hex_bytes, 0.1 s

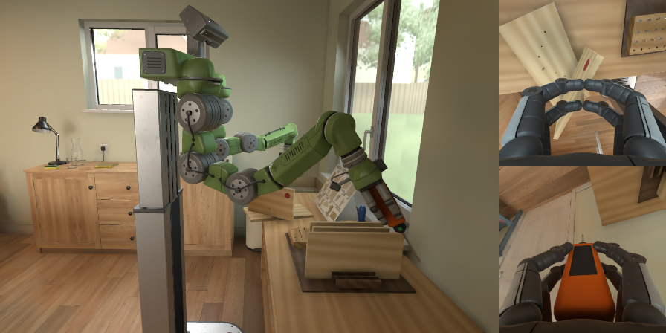R 350 255 673, 54 82 -20, 35 0 94, 28, tips 18 -21 144, 18 23 145, -18 27 146, -18 -24 145. L 210 381 1550, -5 99 -9, -13 -10 -99, 0, tips 19 8 130, 18 -5 130, -18 -8 131, -18 8 132. Base. Camera 1362, 0 20 98, 100 -1 0

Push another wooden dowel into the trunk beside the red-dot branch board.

800800800800800800E428008008008008008008008008008008008007DC7B67FD7FC7F9719FFF800800800800800800800800800800800800800800800
